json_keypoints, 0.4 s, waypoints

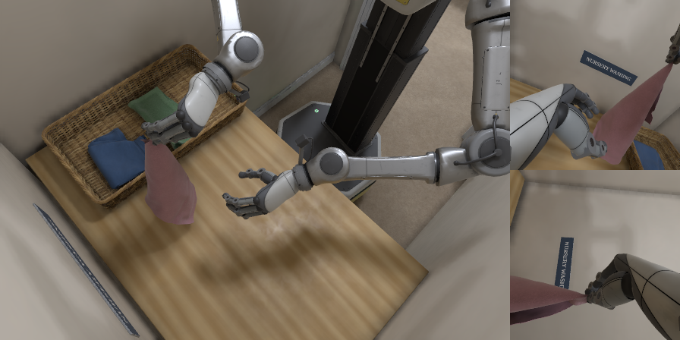R 852 102 441, 80 -37 -47, 54 79 30, 0, tips 18 46 135, 27 55 136, 6 51 135, -11 52 132. L 735 214 251, 40 -77 -50, -89 -46 0, 54, tips 13 -15 134, 25 -85 135, 7 -85 135, -12 -86 131. Base. Camera 967 524 1089, -31 -34 -89, -80 59 6
{"right": {"points": [755.9, 146.0, 497.2, 846.8, 94.2, 437.6, 857.6, 109.9, 443.7], "thumb": [17.8, 46.3, 134.9], "index": [27.1, 54.9, 136.0], "middle": [6.0, 50.9, 135.1], "ring": [-11.3, 51.8, 131.6]}, "left": {"points": [687.6, 306.0, 311.3, 702.3, 196.8, 251.2, 767.7, 230.6, 250.9], "thumb": [12.8, -15.5, 134.0], "index": [24.5, -85.3, 135.2], "middle": [6.7, -85.4, 135.5], "ring": [-11.6, -86.0, 131.2]}, "base": [0.0, 0.0, 0.000]}

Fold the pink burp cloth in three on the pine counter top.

{"right": {"points": [750.0, 139.3, 481.8, 853.6, 96.3, 438.1, 861.3, 113.9, 443.6], "thumb": [19.7, 64.2, 128.0], "index": [22.7, 42.5, 130.9], "middle": [5.7, 45.9, 132.3], "ring": [-11.3, 51.9, 131.4]}, "left": {"points": [687.6, 306.1, 311.2, 702.3, 196.8, 251.1, 767.7, 230.6, 250.8], "thumb": [12.8, -15.2, 133.9], "index": [24.5, -84.8, 135.1], "middle": [6.7, -84.8, 135.4], "ring": [-11.6, -85.6, 131.2]}, "base": [0.1, 0.0, 0.000]}
